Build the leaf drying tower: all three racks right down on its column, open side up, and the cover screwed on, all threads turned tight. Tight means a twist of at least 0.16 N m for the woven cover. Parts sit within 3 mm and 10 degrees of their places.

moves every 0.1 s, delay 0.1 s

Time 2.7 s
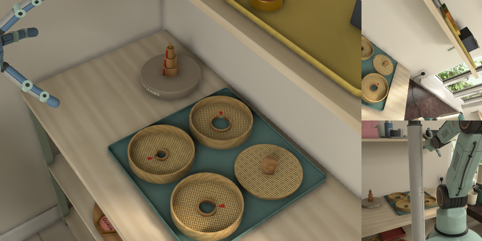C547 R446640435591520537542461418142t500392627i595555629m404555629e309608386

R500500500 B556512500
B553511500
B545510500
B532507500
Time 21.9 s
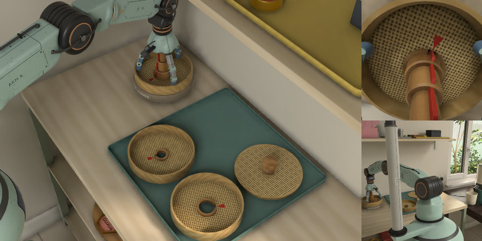C547 R490764558501600500458501591138t500425647i567539647m433539647e435678494

R500463500500504500500t500508502i487492503m513492503
R500455499500510500500t500519502i471483501m529483501
R501456494500520500500t500499500i497498500m503498500
R503465486500528500500t500488497i513508496m487508496
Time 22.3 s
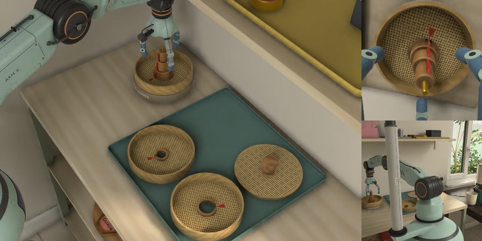C547 R490747557501600500469500595093t500442650i545526651m455526651e434669493

R507475470500538500500
R512484454500545500500m488507497
R514492442500548501500
R516499437500549501500
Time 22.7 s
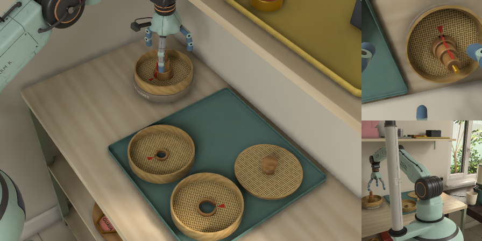C547 R494737542501600500528499596132t500425647i563537647m436537647e434652484

R516505436500549500500
R516509436500550500500i501500500
R516512436500550500500
R516514438499549501500
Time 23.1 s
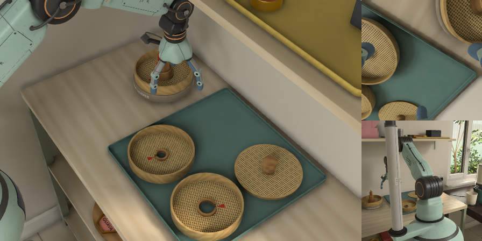C547 R501740514501600501586499551133t500425646i564537646m436537647e436638470

R516516438499550501500
R516516437499550500500
R515516437499550500500
R515516436500550500500
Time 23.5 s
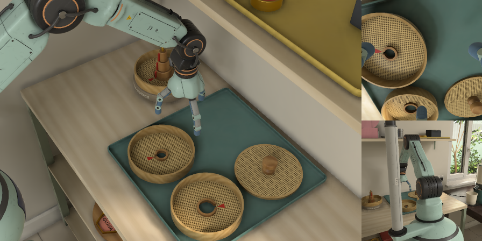C547 R507747486501600500598500478134t500425647i565537646m436537647e441635458

R516515438500549500500
R516515439499548500500
R515516439499548500500
R515515442499545500500
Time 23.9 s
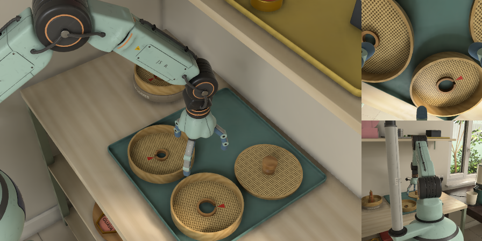C547 R514754459500600501557500418134t500425647i565537646m436537647e447636445

R513512450499537500500
R510511459499528500500
R508508470499517500500
R506505480500508500500
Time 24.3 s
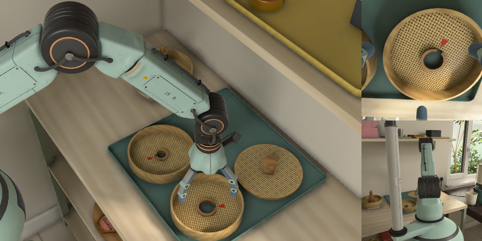C547 R519759438500600500509500400134t500425647i565537646m436537647e452639435

R503502490500503500500
hold
hold
hold
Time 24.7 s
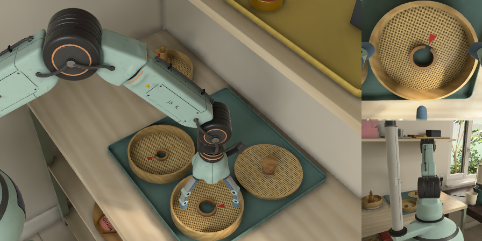C547 R520760434500600500504500400134t500425647i565537646m436537647e454641432

R499509498
R498518497t500498500i502501500m498501500
R499522497499500499500
R500521499t500497500i503502500m497502500
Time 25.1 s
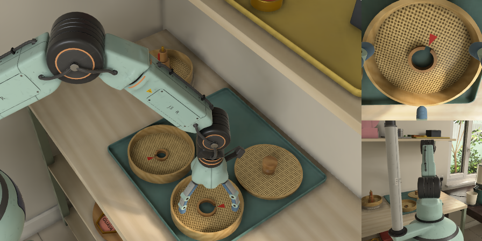C547 R520765433500600500505500400136t500424646i566538646m435538647e455643432

R499518500500500500500
R500514500t500496500i504502500m496502500
R500509500t500494499i505503499m495503499
R500505500
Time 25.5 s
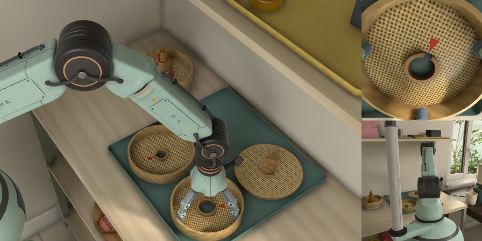C547 R520772433500600500505500400142t500420646i570540646m430540647e457648432

R500503500
R500503500m497501498
R500501500t500498499
R500499500
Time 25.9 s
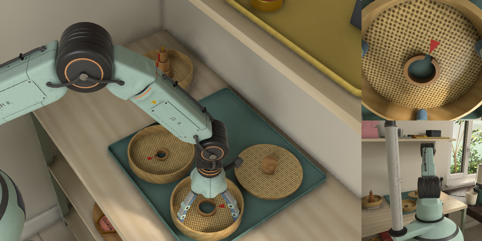C547 R520773433500600500505500400142t500417646i571541646m429541646e458649432

R500496500i503502499m496502499
R500494500t500498499m496502499
R500489500i504502498m496503498
R500485500t500497499m495503498
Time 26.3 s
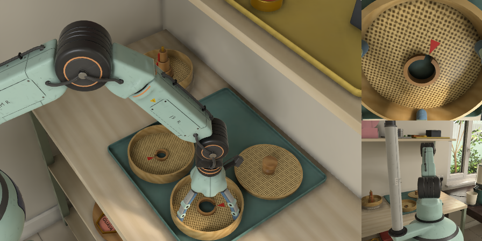C547 R520772433500600500505500400142t500417646i571541647m429541646e457648432

R500481500m495503497
R500480500t500496498i505502497
R500487500m495503497
Rt500496498i506503497m494503497
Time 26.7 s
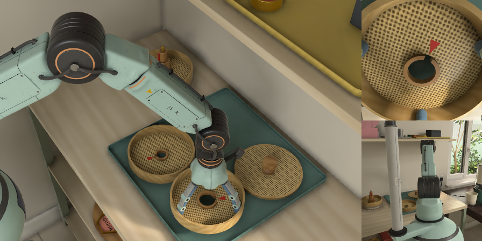C547 R520764433501600500505500400142t500417646i571541646m429541646e455643432

R500499500
Rt500495498
Ri507503497m493504496
Ri507504497
hold
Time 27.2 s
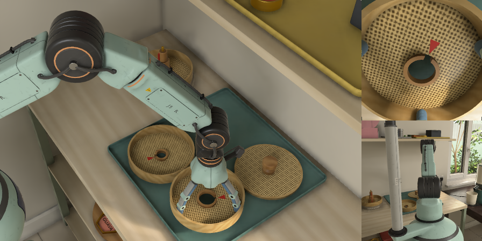C547 R520763433500600500505500400142t500417646i571541646m429541646e454642432

Ri508504496m492504496
Rt500496498
R500500500i508505496m492505496
Rt500497499m491505496
Rt500497499i509505495
R500499501t500497499m491504495
R498497509500497500500t500497499i510504495m491504495
R497493519500492500500i510504495
R495490531500485500500t500498499i511504494
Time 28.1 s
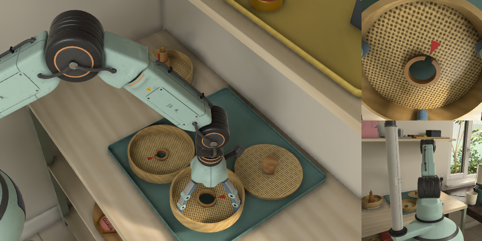C547 R519763435500600500506500400142t500418646i571542646m428542646e454642432

R493487540500477500500i511503494m490503494
R492485546500468500500m489503494
R491483549500462500500
R491483551500458501500t500498500
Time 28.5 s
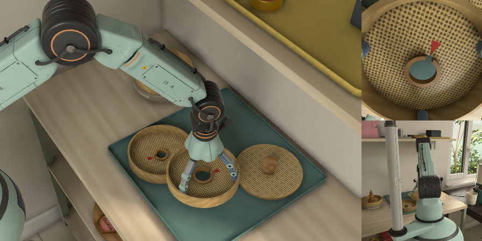C547 R517757451501600499540499408142t500419646i571543646m429543645e450639441

R491483552501456501500i512503494m488502495
R491483551501456500500t500498500
R491483551501456500500t500498499
R492483551501456501500
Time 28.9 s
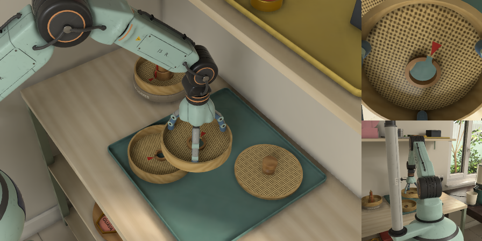C547 R513750474501600499588499452142t500420647i572541646m427543645e445636451

R492483551501455501500t500496499i512505494
R491483552501454500500t500495498
R491483551501456500500i512506494m492502496
R491483552500455500500t500494497
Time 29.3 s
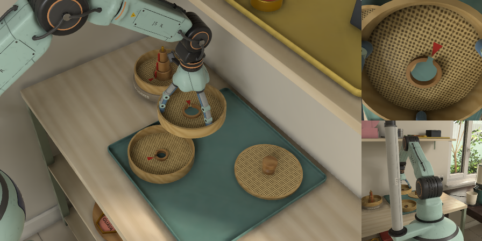C547 R509743496500600500599500517142t500422648i573541646m425542645e442637460

R491484551500455500500t500493497m493502496
R490485551501455500500
R487487553501454501500i511507493
R484490552501455501500m493503497
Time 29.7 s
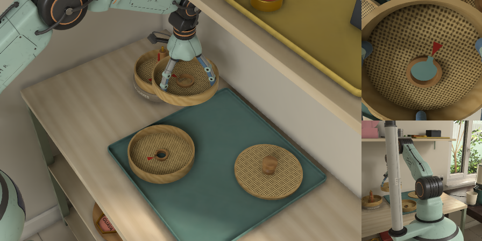C547 R505735519500600500565500576142t500422647i574540646m426541645e439642471

R482494551501456500500i510508493
R480497549501456500500i510509493
R479501545501459500500
R481504540501464500500m494504497
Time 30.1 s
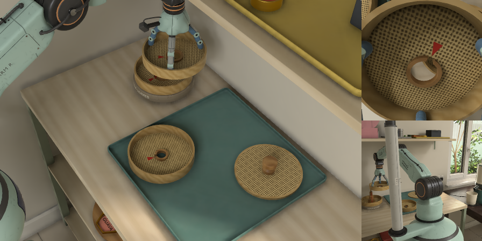C547 R497732541500600500503500600142t500422647i573541646m425541645e436652482

R484507533501472500500t500492497m495504497
R489512523501481500500i511509493
R493517514501488500500m496504496
R497522506500494500500
